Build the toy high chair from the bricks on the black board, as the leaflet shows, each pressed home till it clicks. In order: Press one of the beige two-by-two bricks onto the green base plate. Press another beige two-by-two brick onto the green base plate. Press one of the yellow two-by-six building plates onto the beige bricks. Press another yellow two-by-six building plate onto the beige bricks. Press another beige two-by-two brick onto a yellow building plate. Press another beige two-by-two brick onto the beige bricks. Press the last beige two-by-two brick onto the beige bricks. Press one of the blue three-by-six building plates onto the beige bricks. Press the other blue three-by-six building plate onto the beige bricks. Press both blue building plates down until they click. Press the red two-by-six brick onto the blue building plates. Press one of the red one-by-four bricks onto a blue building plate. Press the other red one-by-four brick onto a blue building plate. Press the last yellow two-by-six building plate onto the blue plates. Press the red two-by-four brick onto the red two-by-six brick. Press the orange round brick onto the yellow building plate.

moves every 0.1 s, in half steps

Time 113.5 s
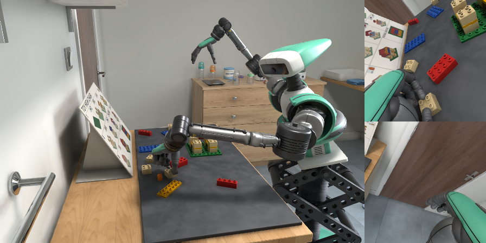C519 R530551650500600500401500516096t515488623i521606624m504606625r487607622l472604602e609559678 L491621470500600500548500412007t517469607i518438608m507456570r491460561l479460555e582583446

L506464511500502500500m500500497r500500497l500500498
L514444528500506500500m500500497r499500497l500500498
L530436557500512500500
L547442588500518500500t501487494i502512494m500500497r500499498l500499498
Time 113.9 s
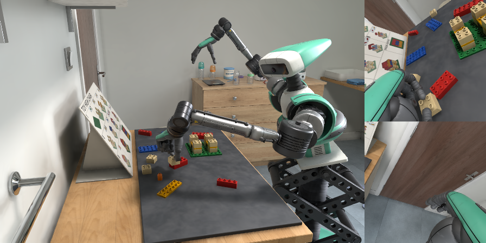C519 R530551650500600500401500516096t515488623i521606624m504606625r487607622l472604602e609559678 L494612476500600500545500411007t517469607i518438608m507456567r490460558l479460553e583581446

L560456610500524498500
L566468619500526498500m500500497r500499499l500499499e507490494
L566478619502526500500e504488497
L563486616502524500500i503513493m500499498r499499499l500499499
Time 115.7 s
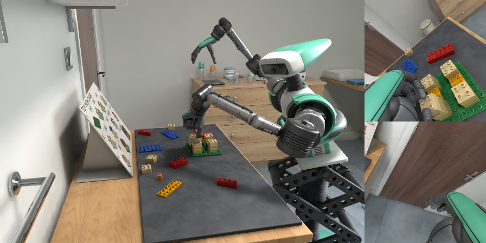C519 R530551650500600500401500516096t515488623i521606624m504606625r487607622l472604602e609559678 L516606515497600499524499403008t517469607i520438609m507455562r490457556l478458551e585580445

L500506500
L502508500
L502516500496500501500
L500524500492500500500
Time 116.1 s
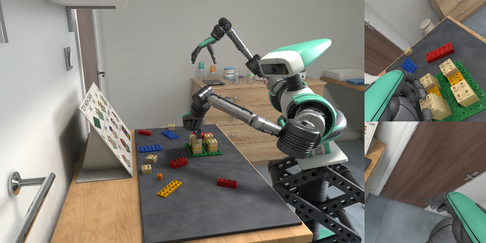C519 R531551650500600500401500516096t515488623i521606624m504606625r487607622l472604602e609559678 L515608515496600498524499403008t517469607i520438608m507455562r490457556l478458551e586580445

L500534502489500498500
L500536500
L502538498508500498500
L501536496518500500500
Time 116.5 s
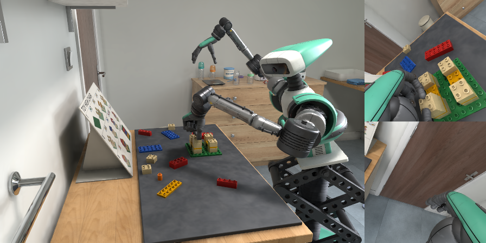C519 R531551650500600500401500516096t515488623i521606624m504606625r487607622l472604602e609559678 L515609515495600497525499403008t516469606i520438606m507455562r490457556l478458551e586580444

L502536498508502498500
L500532500491502496500
L498518502
L500504502
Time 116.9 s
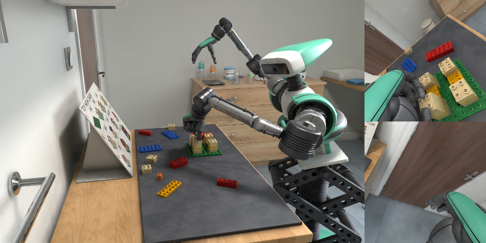C519 R531551650500600500401500516096t515488623i521606624m504606625r487607622l472604602e609559678 L516609514496600499525500403008t516469606i519437606m507455562r490457556l478458551e586581444

L500500500
hold
L500502500500500500500
hold
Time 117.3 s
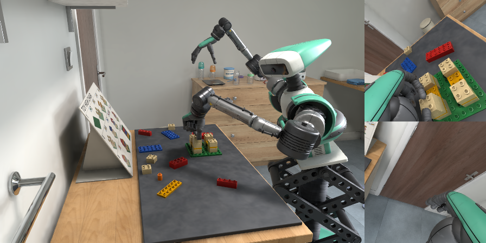C519 R531551650500600500401500516096t515488623i521606624m504606625r487607622l472604602e609559678 L515608515496600498525499403008t516469607i520438608m507455562r490457556l478458551e586581444

Lt502490496i501510496
L500502500t501497499i500503499
L500498500t500501500i500499500
L500492500t500502500
L498482498t500503500i500497500e496488501
